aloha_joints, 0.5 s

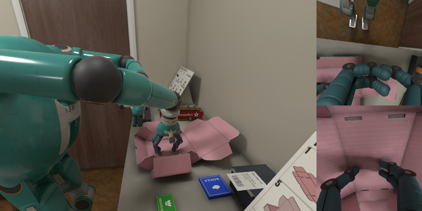R joints 89 37 -94 75 104 -59 -135, 508 -61 22, -4 21 -98, -100 -10 3, 44, tips 0 -32 146, 12 30 147, -12 30 147. L joints 85 33 -78 97 87 -94 -4, 381 54 72, -13 17 -98, -7 98 18, 0, tips 0 31 129, 12 21 97, -12 21 93. Torso joints 482. Base. Camera 430 -646 425, 8 94 -33, 100 -9 -2
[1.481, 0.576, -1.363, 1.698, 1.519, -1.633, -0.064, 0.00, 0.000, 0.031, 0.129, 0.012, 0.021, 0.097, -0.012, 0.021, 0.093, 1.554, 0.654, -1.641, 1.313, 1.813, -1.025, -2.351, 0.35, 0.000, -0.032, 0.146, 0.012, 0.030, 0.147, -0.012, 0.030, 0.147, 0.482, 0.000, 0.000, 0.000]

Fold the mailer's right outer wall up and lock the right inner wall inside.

[1.436, 0.550, -1.391, 1.694, 1.477, -1.603, -0.048, 0.00, 0.000, 0.031, 0.130, 0.012, 0.021, 0.097, -0.012, 0.021, 0.094, 1.538, 0.655, -1.652, 1.320, 1.780, -0.980, -2.344, 0.23, 0.000, -0.032, 0.145, 0.012, 0.022, 0.148, -0.012, 0.030, 0.147, 0.481, 0.000, 0.000, 0.000]
